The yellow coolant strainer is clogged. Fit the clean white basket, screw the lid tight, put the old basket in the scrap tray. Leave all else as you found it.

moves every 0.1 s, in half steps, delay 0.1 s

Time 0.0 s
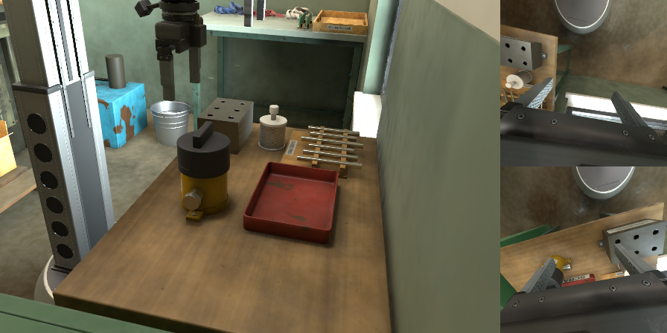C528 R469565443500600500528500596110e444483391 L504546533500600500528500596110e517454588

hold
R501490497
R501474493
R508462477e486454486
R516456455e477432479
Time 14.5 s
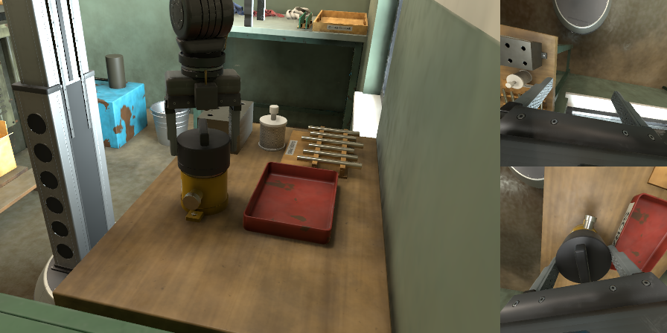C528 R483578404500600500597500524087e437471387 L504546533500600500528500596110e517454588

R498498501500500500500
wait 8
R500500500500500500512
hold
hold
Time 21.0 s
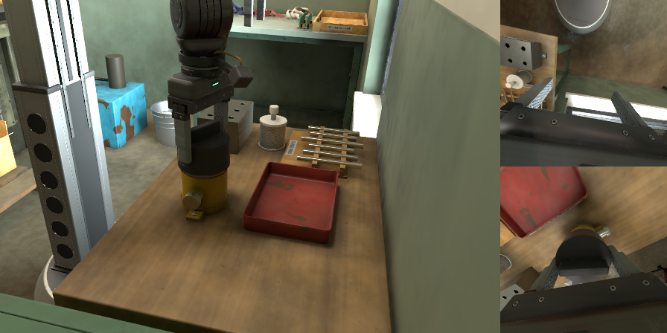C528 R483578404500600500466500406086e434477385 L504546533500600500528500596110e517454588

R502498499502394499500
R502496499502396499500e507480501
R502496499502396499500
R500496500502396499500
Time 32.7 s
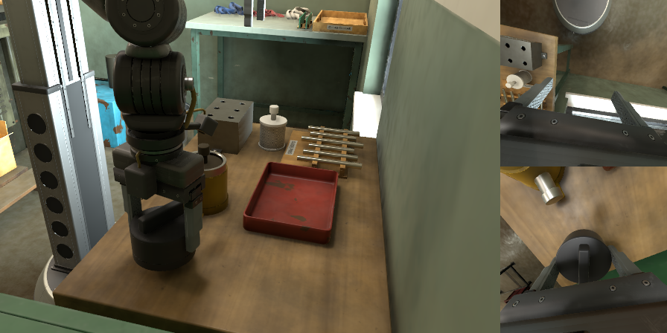C528 R473592364500600500589500454087e427484382 L504546533500600500528500596110e517454588

R499522503
R499524503
R501518502
R500510500
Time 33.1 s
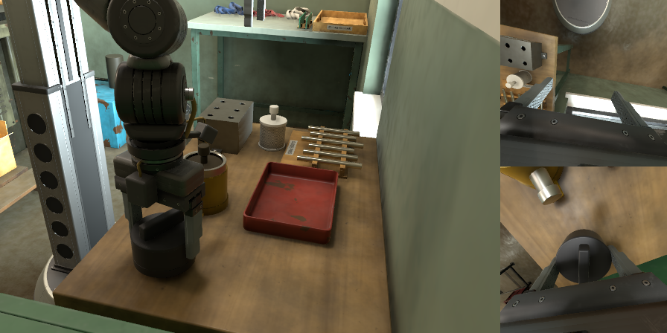C528 R473597364500600500589500454087e428488383 L504546533500600500528500596110e517454588

hold
hold
R499500503500500500516
hold
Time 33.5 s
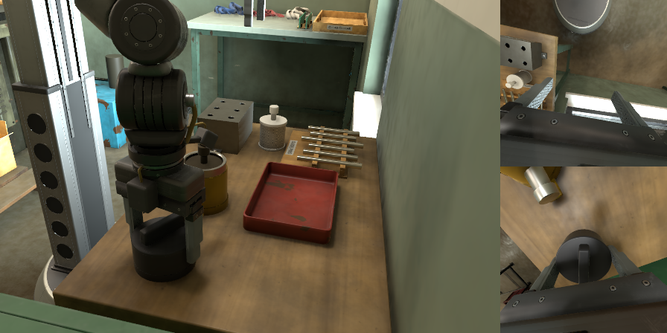C528 R473597364500600500589500455087e428488383 L504546533500600500528500596110e517454588

R500500500
hold
R500496500
R500480500
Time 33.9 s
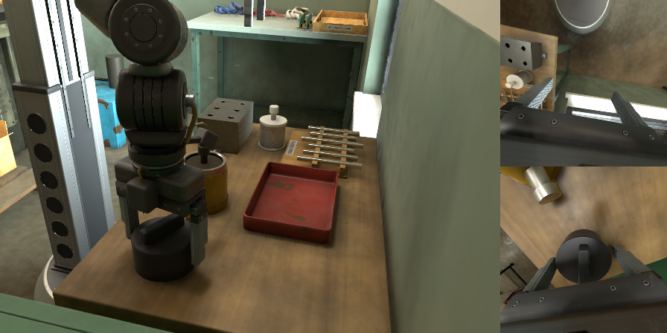C528 R472597364500600500589500454103e428488383 L504546533500600500528500596110e517454588

R500460500
R498432501500500500497
R500408504
R504398516
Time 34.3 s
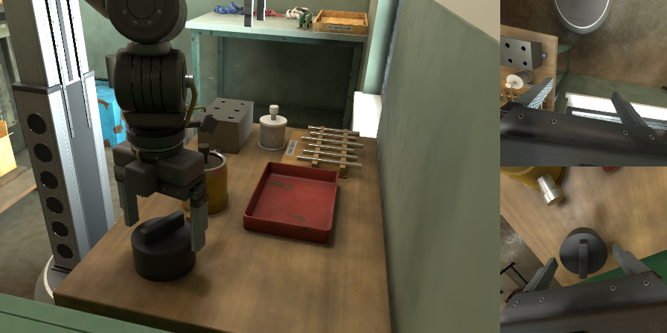C528 R473587364500600500589500454103e424479380 L504546533500600500528500596110e517454588

R506402532501500502474
R516424560
R523452588501500502475e510468504
R527476604e526482511
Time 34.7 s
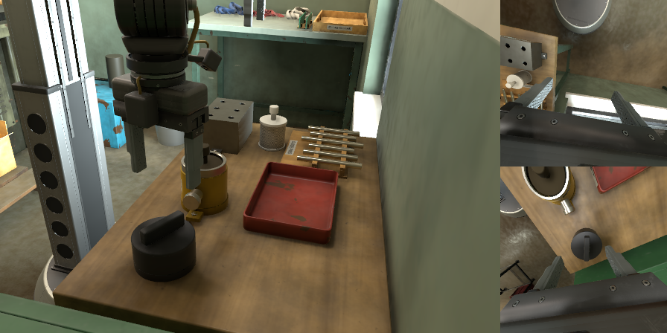C528 R475569374500600500589500454067e422470379 L504546533500600500528500596110e517454588

R526492608500500500488e534490514
R527502605
R524508596503500501495
R516514571
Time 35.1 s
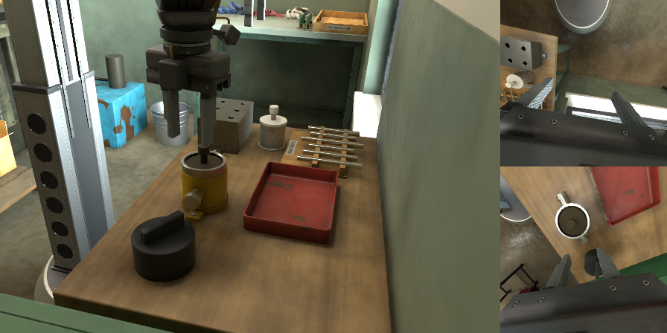C528 R481567396500600499589500454044e430469383 L504546533500600500528500596110e517454588

R509516544
R506512519
R503504507
hold
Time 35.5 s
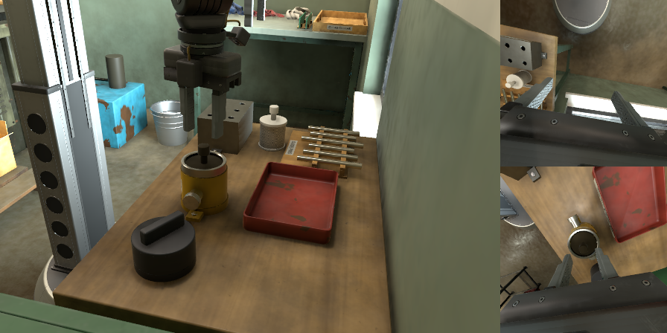C528 R483570404499600500589501454044e434471385 L504546533500600500528500596110e517454588

hold
R498512501
R500528500
R499540498
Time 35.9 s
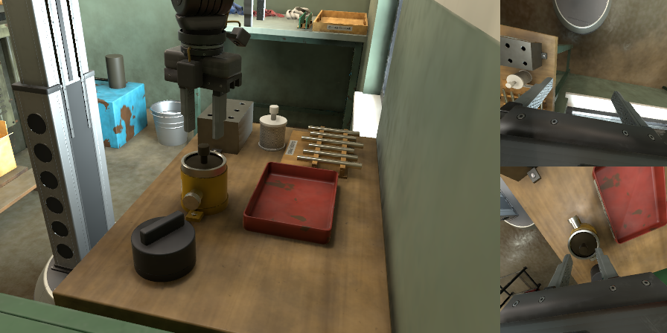C528 R483572404499600500589501454044e434472385 L504546533500600500528500596110e517454588

R499540498
R498534501
R498524501
R501512502
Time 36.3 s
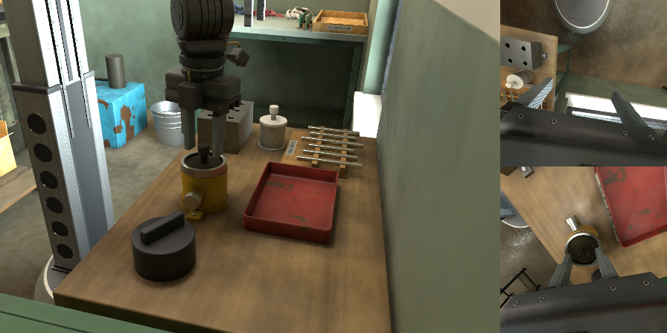C528 R483580404499600500589501454044e435477386 L504546533500600500528500596110e517454588

R500504500
hold
R500500500499500498464
hold
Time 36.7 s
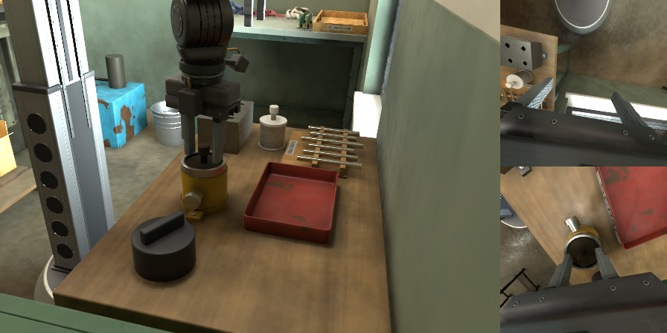C528 R483581404500600500589501454044e435477386 L504546533500600500528500596110e517454588

hold
hold
hold
hold
